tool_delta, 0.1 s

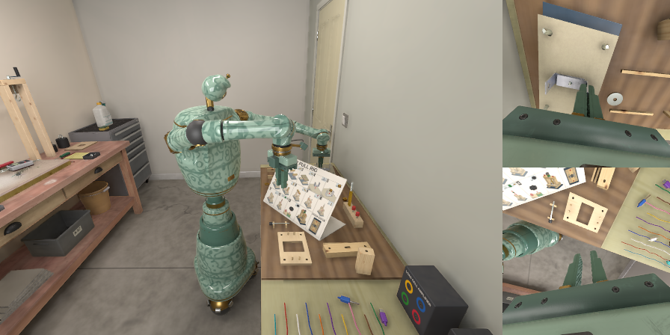R 93 413 758, 0 100 0, 53 0 -85, 17. L 441 667 1458, 0 100 1, -99 0 16, 2. Base. Camera 765, -2 41 91, 100 5 0

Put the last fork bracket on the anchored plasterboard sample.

R500500500 L500500504500500500498 B500500500
